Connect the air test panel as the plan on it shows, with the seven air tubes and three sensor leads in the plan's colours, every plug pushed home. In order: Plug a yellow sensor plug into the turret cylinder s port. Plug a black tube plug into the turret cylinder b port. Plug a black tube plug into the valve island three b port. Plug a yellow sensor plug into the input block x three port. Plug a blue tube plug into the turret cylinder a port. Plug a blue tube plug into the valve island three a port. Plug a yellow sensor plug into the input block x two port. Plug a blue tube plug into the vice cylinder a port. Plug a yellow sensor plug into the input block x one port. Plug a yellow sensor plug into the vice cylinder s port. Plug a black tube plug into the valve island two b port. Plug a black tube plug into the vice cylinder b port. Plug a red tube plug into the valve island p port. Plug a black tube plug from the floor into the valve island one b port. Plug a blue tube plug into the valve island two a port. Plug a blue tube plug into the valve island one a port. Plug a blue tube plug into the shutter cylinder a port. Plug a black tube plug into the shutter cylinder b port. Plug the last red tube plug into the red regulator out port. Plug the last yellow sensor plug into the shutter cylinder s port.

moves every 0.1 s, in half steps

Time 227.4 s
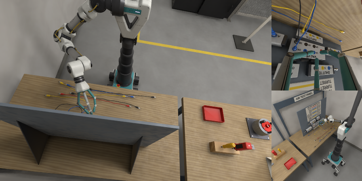C562 R458740326533561428592462510025t500481699i517510700m483509700e396718458

R549512505503452503500
R549512503503454503500
R551510502502454501500
R551512502503454503500
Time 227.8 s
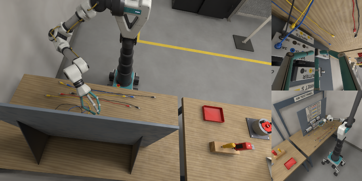C562 R467743327550563440587463534025t500481699i517510700m483509700e391711451

R552512502503452503500
R552512502501452504500
R554512501501454504500
R555512503501454504500
